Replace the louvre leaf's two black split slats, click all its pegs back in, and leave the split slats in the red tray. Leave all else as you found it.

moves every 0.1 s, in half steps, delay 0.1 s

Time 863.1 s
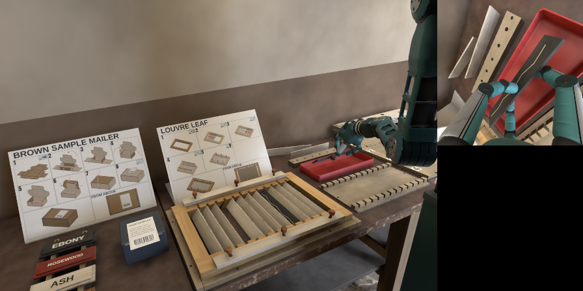C522 R618622510480585549532553422052t500507641i541524652m459524651e616572405

R498532499
R500518500
R500508500
hold
hold
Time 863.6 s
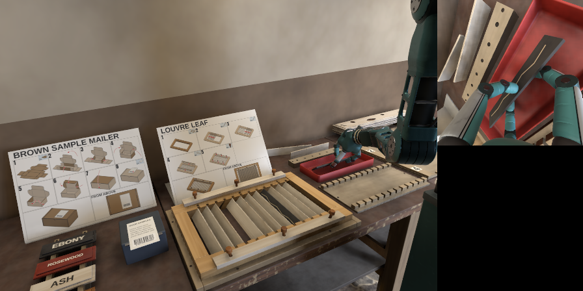C522 R618630510480585550532553421052t500507641i541524652m459524651e616572407

hold
Rt500478514i506503500m494503500
Rt500480511i509505500m491505500
Rt500481509i510506500m490506500
Rt500484504i502501500m498501500
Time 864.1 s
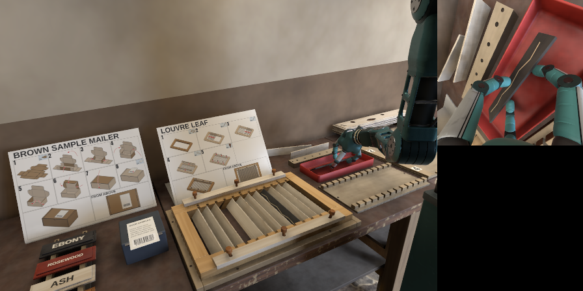C522 R618630510480585549532553421063t500490652i547527652m453527652e616572407

Rt500495501i497498500m503498500
Rt500502499i495497501m505497501
hold
hold
hold
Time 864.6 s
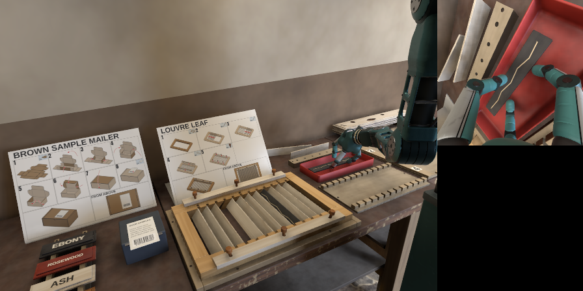C522 R618630510480585549532553421063t500485653i545526652m454526652e616572407

R500488500
R500474500
R500452500501498498500
R503436503502496494500
R512434507509488479500
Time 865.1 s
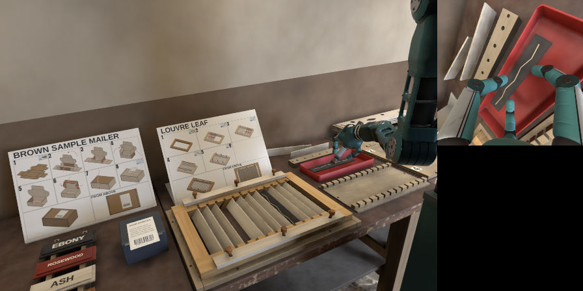C522 R618623510480584550533553422062t500486653i545526653m455526652e616572405

R523442514518480463500
R533456522526468441500
R543464530531460425500
R546468533530458413500
R544468534527458411500
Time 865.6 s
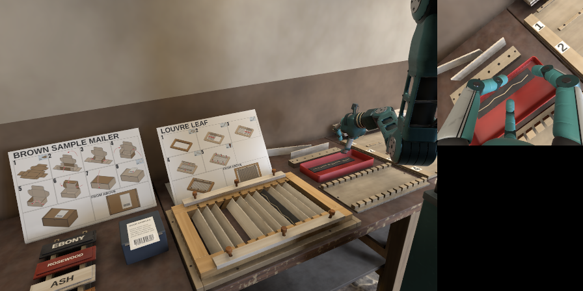C522 R626610515505576564573541445062t500486653i545526653m455526652e616572405

R529466537523452413500
R511462540519446417500
R484456544517436426500
R460454548515426432500
R443452549518422434500
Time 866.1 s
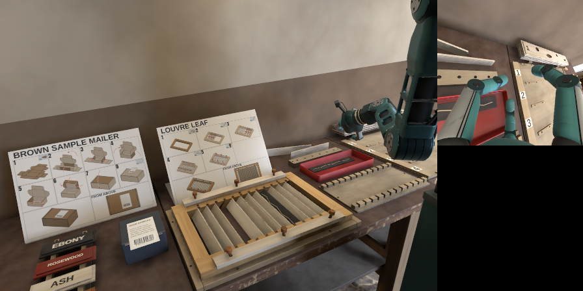C522 R629599526516551584598482493062t500486653i545526653m455526652e618572412

R436450548524424434500
R435450547532430433500
R435450547541434432500
R433450549548442430500
R433452549554450428500
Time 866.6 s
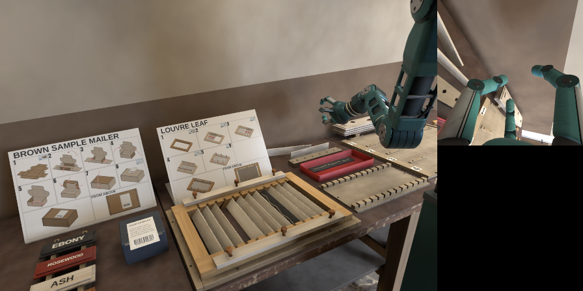C522 R612586539482526595559426532062t500486653i545526653m455526652e620569425

R433460540553456427500
R434470529545460423500
R437482513529460418500
R442494498513458412500
R446504489502454410500
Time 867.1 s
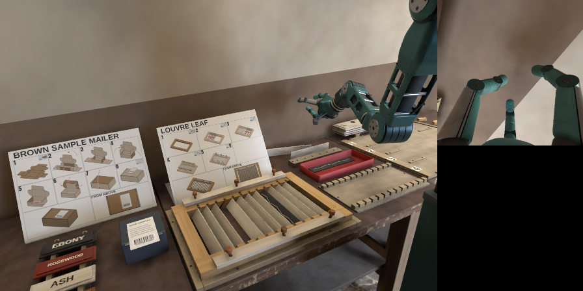C522 R595578546455514589486401508062t500486653i545526653m455526652e617568431

R449510486499448413500
R449512486501438420500
R447514485505428426500
R447516482507420435500
R447516482510414444500
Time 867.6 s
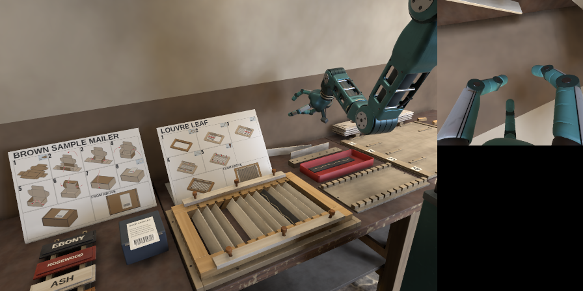C522 R581582542438551559427436478062t500486653i545526653m455526652e611564441

R452514486514410452500
R461512494517412454500
R478508508518418447500
R493500520518424437500
R507494532518428429500
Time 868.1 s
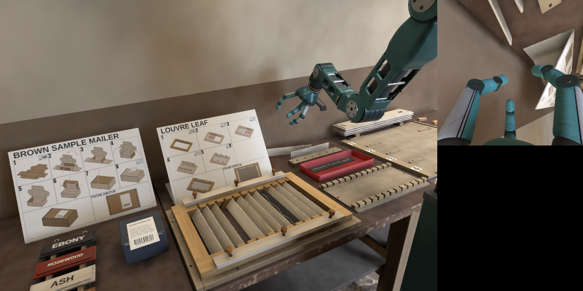C522 R571585540439577518445475420062t500486653i545526653m455526652e608557451

R513492537513430425500
R515490538508432428500
R515490536500436435500
R514492527497448451500
R509492518497464466500
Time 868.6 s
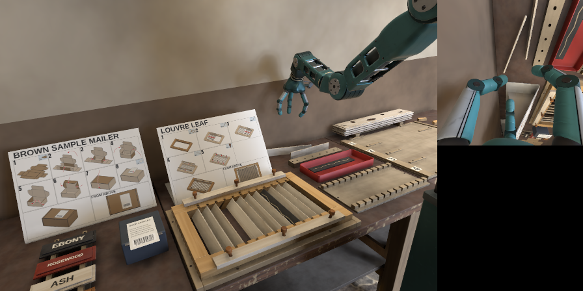C522 R576584548489599500496500400062t500486653i545526653m455526652e599542467

R506496508498482483500
hold
hold
hold
R500502500
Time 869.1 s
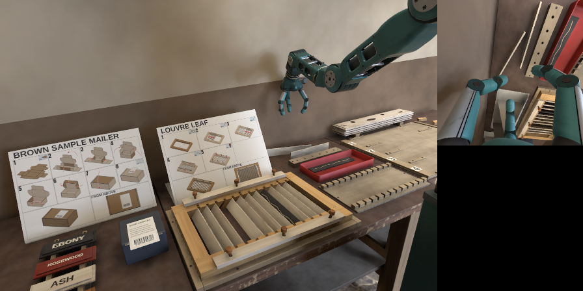C522 R577583550500600498508498400062t500486653i545526653m455526652e596537471

R499508502e500508500
R498520499e500520500
R498534499e500534500
R500546500e500542500
R500556500e501546498
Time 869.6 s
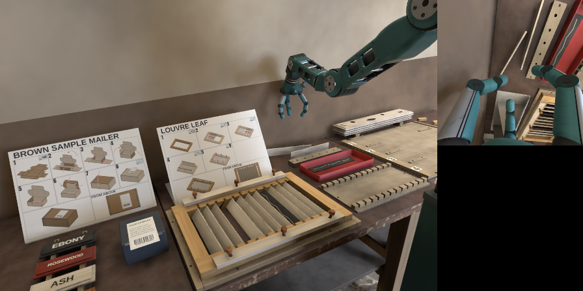C522 R577589550500600498508498400062t500486653i545526653m455526652e596540470

R500550500e501544498
R500542500e500542500
R500540500e500542500
R500540500e500542500
R500540500e500542500
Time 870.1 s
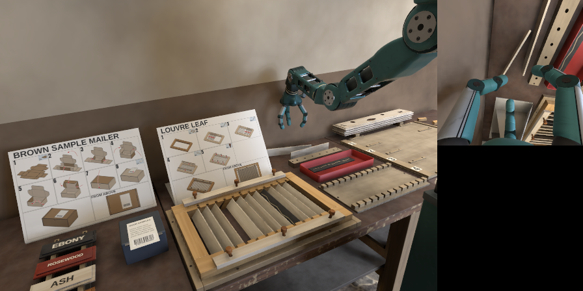C522 R577601550500600498508498400062t500486653i545526653m455526652e596552470

R500542500e500542500
R500540500e500542500
R500542500e500542500
R500540500e500542500
R500540500e500542500
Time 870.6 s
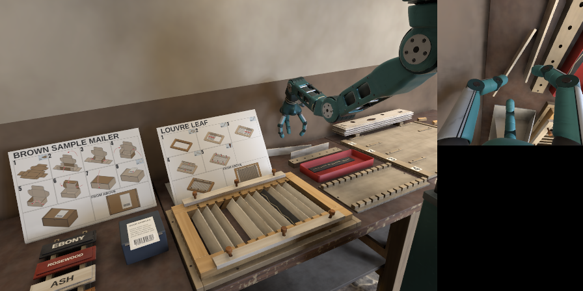C522 R577612550500600498508498400062t500486653i545526653m455526652e596562470

R500532500e500540503
R500518500e500528503
hold
hold
hold
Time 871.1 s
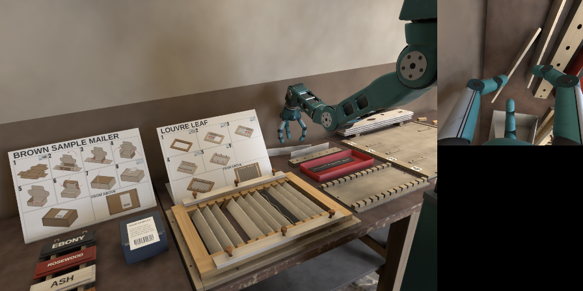C522 R577617550500600498508498400062t500486653i545526653m455526652e596571471

hold
hold
R499510502
R496518505
R494526508
R492532509
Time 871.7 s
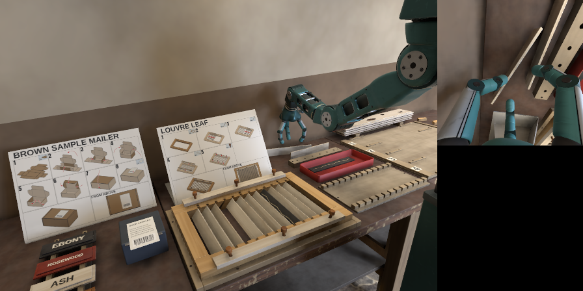C522 R577619550500600498508498400062t500486653i545526653m455526652e596570471

R495536506
R497536503
R499532502
R500526500
R500522500
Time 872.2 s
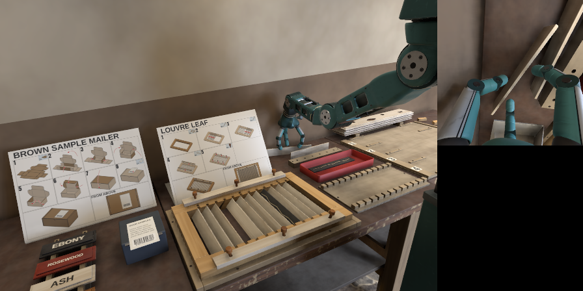C522 R575628551500600498508498400062t500486653i545526653m455526652e595568472

R500522500
R500518500
R500512500
hold
hold
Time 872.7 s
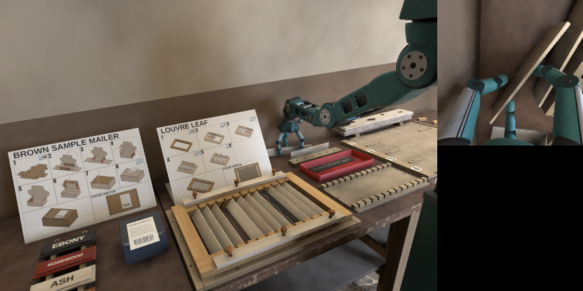C522 R575632552500600498508498400062t500486653i545526653m455526652e595568472

hold
R502504501
R502506501
R500506500
hold
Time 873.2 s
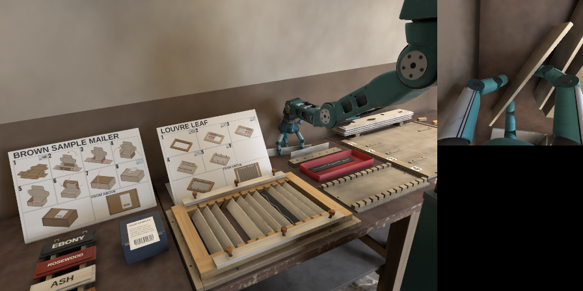C522 R576633552500600498508498400062t500486653i545526653m455526652e595568472

hold
hold
Rt500511497i495497500m505497500
Rt500523487
Rt500522486
Rt500516488
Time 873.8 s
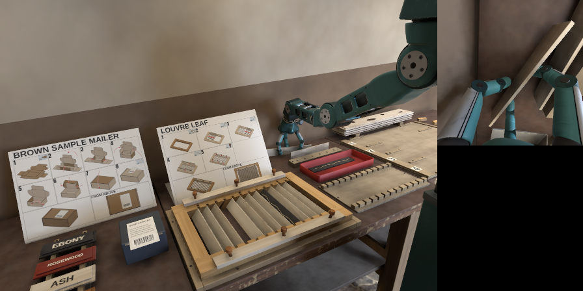C522 R575634552500600498508498400049t500498648i542524653m458524652e595568472

Rt500512491
Rt500514490i498499500m502499500
Ri497498499m504498500
Ri496497499m505497500
Ri494497499m506496499
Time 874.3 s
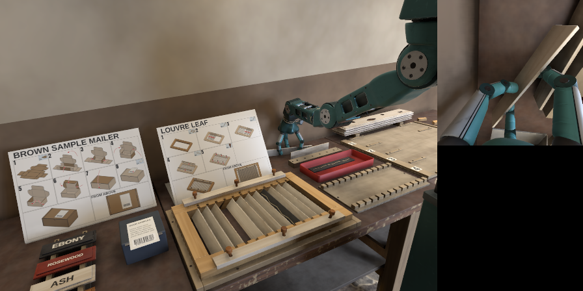C522 R575634552500600498508498400053t500508643i542524653m458524653e595568472

Ri493496499m508496499
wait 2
R500494500
R502488501
R500478500
R500470500
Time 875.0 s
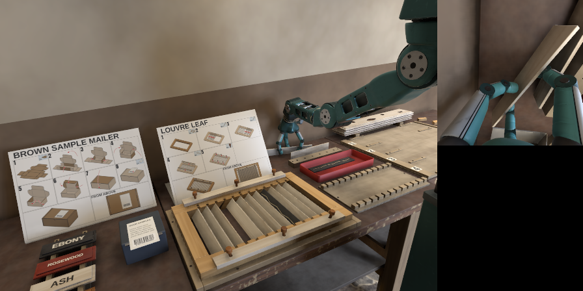C522 R575633552500600498508498400053t500508643i541524652m459524653e595568472

R500458497
R501448493499502502500
R500442474501506506500
R503442453501512508500
R505448426501518514500
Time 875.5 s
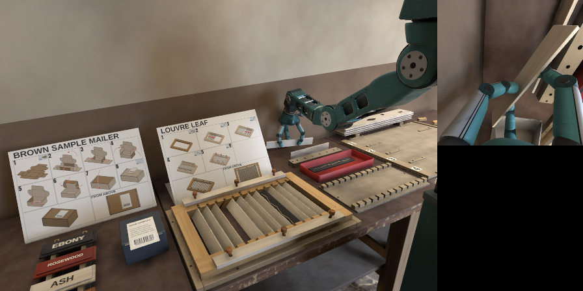C522 R575621550498600499506499400053t500508643i541524652m459524653e596571470

R504452410502520517500
R503458393503524521500
R499454382505528528500
R490456377504532532500
R479458376502534538500
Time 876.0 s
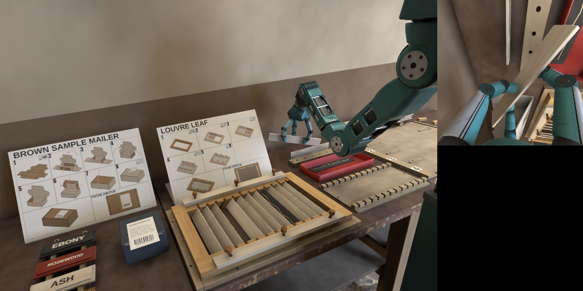C522 R576609526481598506487503401052t500508643i541524652m459524653e600589453

R462466380495534543500
R447474386489536548500
R429484397479540553500
R415494408471544559500
R406504422463548563500
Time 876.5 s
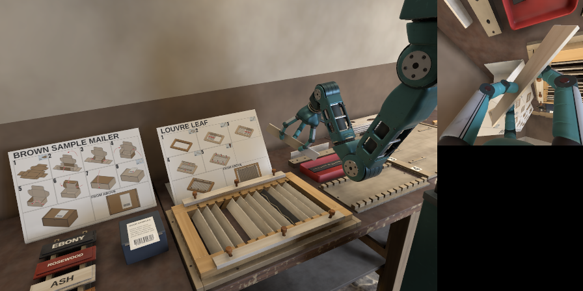C522 R564600497448584514457488411053t500508643i541524652m459524653e603600434

R403512435456550565500
R407516446452554567500
R413516454449556564500
R422514459443556562500
R430510462435556560500
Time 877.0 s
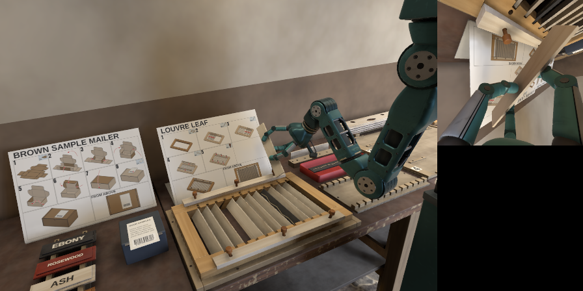C522 R540601480416551521446432450053t500508643i541524652m459524653e606604418

R438506464428556555500
R443502466424556548500
R447496467419554542500
R450492466417552535500
R456486466415550528500
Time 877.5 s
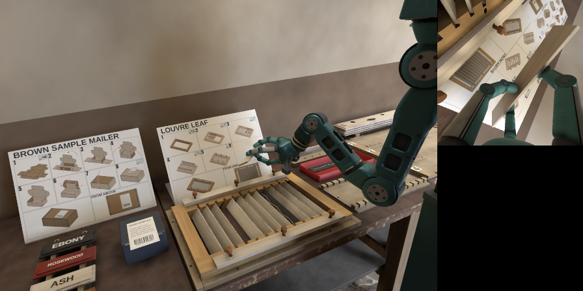C522 R524602471414530541479406526052t500508643i541524652m459524653e607605413

R458484463414548519500
R462482461413546514500
R465480458414546509500
R472482453414548507500
R475486445412550502500
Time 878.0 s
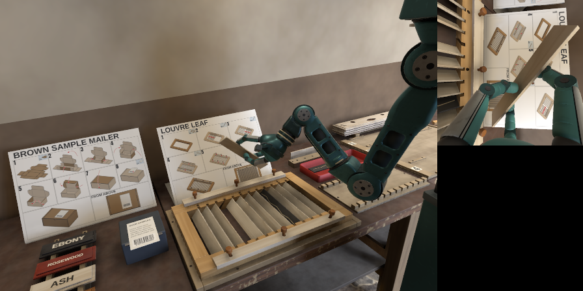C522 R514598462428552547519450584053t500508643i541524652m459524653e597603419

R483498436411550501500
R488510427409552500500
R492528418406552497500
R497542409404548493500
R499556411411542491500
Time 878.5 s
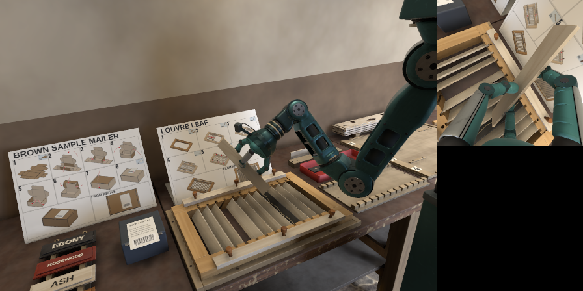C522 R510600444445581521559520578053t500508643i541524652m459524653e592601419

R499562416421536489500
R492564434441528490500
R486560454464516493500
R482550475484506497500
R485536487494502501500
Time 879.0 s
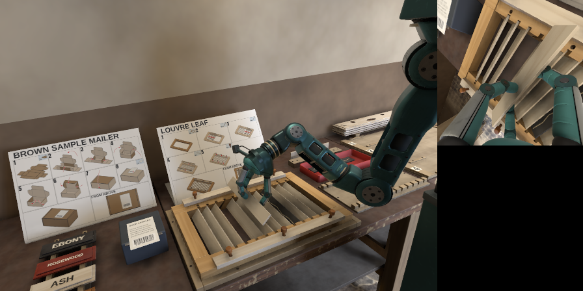C522 R508615424454587483580549535052t500508643i541524652m459524653e600604412

R491520495
R498508499
hold
hold
hold
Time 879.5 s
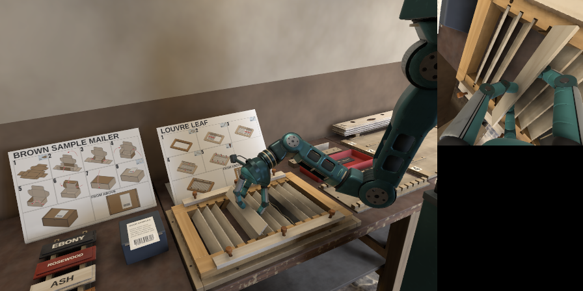C522 R506620422453587481580550533053t500508643i541524652m459524653e601605411

hold
R497502500501500498500
R497506500503500497500
R496510499501500496500
R497512497
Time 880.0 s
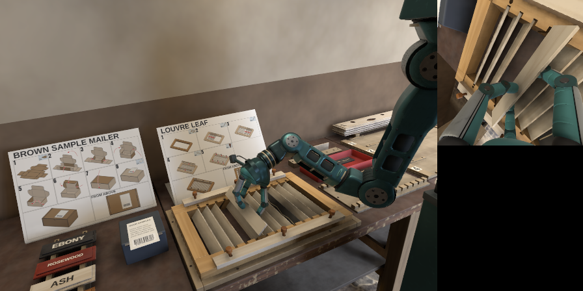C522 R506621422454587482580549534053t500508643i541524652m459524653e601604411

R495510496
R498508496
R497508497
R500508500
R502508501
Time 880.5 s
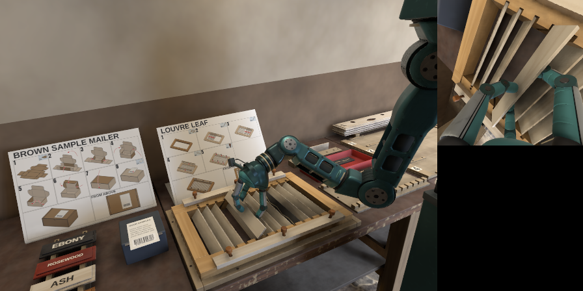C522 R505623422455588482581548534052t500508643i541524652m459524653e601604411

R502506501
R500506503
hold
R499506504i498499500m501499500
R498506506i497498500m502499500
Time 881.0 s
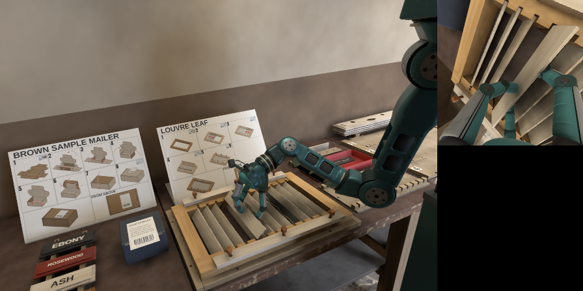C522 R505624422455587481581549533052t500508643i541524652m459524653e601604411

R498506506i496498500m503498500
Ri494497499m505497499
R499506502i493496499m507496499
R497508497i491495499m508495499
R495510496
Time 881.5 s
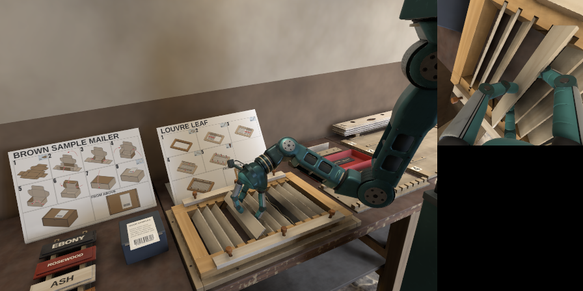C522 R504624422455587482581549533053t500508642i542524653m459524653e600604411

R494510495
R493510496
R493508496
R494506498
hold
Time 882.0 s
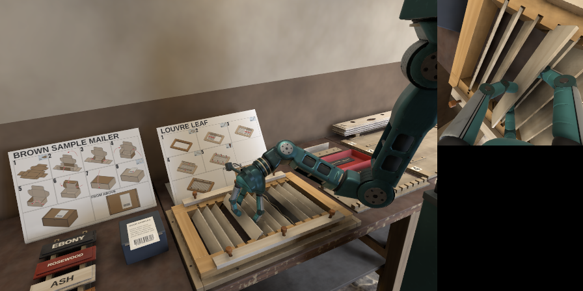C522 R503627421455588482581548533052t500508643i541524653m459524653e600604411

R500502500
hold
hold
R497504500
R494508498
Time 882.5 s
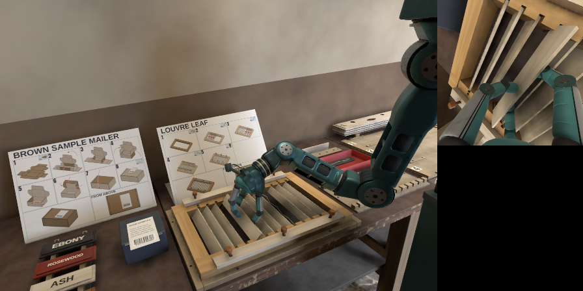C522 R502627421455588482581548533052t500508643i541524653m459524653e600604411

R490512497
R488514495
R490512497
R493510496
hold
